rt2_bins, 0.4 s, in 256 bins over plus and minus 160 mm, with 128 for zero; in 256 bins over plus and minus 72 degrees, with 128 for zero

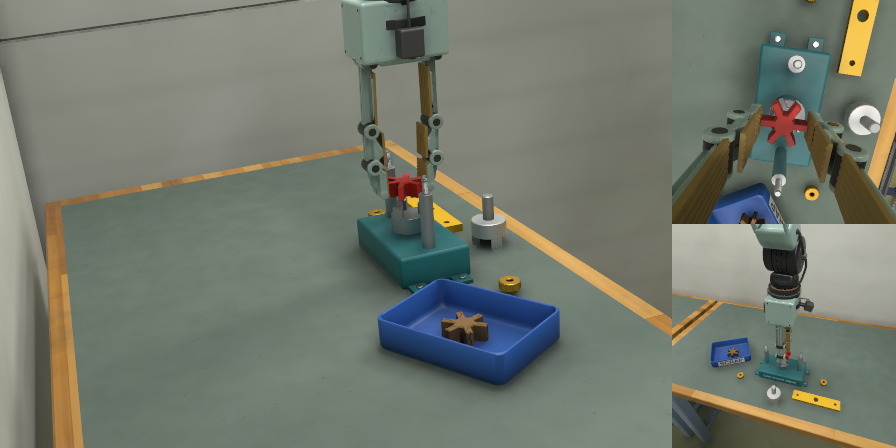R 783 -70 127, 2 0 -100, -100 0 -2, 52. Camera 1197 1045 510, -25 -90 -35, -95 30 -10

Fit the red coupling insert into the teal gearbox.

0 125 129 125 128 128 128 192
